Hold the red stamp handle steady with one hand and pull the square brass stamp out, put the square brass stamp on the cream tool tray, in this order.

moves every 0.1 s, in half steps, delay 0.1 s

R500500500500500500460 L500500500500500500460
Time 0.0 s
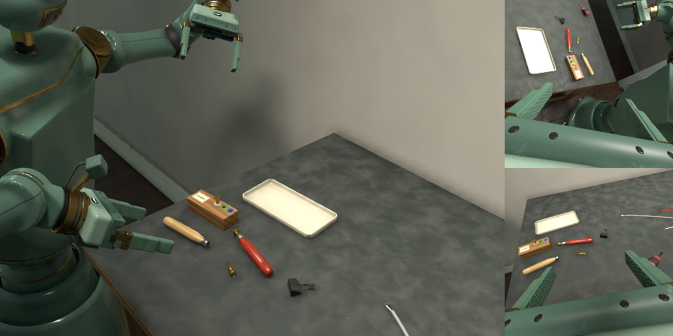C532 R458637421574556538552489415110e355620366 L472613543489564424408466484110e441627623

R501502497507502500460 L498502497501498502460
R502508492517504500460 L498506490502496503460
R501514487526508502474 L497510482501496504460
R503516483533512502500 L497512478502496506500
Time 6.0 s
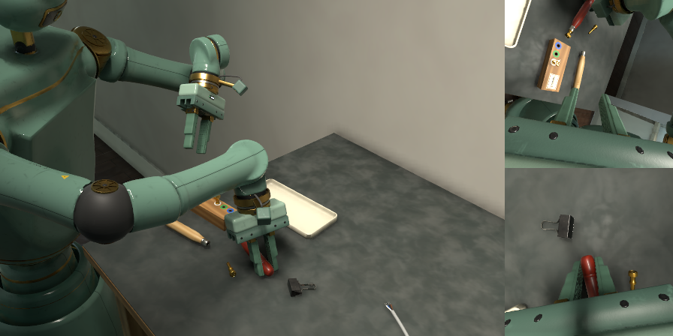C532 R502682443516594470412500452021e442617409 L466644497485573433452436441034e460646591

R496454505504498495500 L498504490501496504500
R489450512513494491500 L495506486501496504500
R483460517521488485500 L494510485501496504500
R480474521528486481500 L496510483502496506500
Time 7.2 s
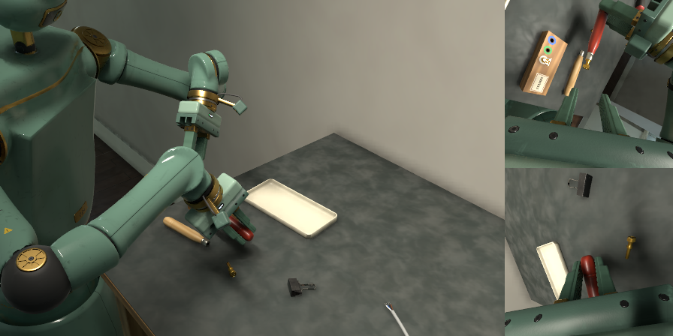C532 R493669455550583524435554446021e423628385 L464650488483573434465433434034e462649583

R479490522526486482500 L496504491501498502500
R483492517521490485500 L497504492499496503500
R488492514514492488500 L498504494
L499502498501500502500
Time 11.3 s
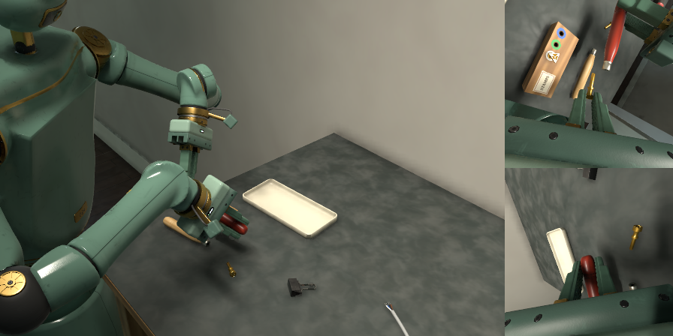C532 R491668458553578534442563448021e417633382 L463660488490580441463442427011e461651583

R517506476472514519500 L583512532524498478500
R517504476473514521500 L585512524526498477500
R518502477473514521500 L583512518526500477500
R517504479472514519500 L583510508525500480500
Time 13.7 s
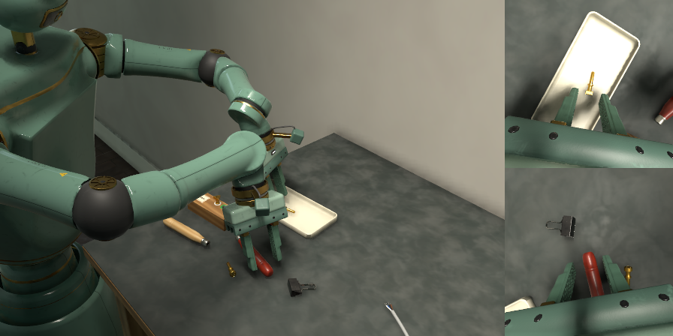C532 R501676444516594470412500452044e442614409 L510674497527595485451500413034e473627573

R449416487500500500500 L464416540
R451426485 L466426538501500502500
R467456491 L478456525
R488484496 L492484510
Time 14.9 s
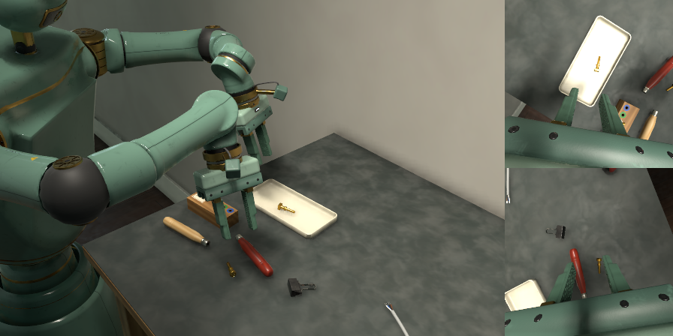C532 R491657441516594470412500452044e437602401 L502655505526595485451500413034e472616582

hold
hold
hold
hold
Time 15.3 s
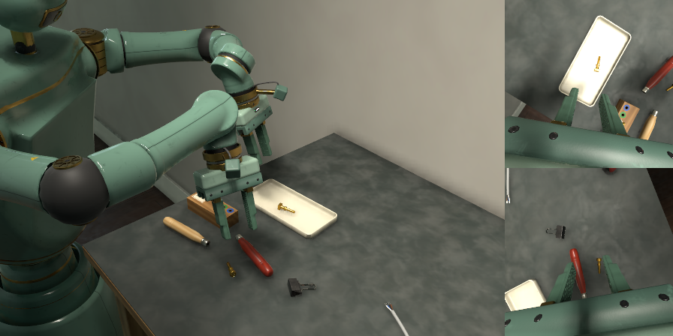C532 R491657441516594470412500452044e437602401 L502655505526595485451500413034e472616582

done
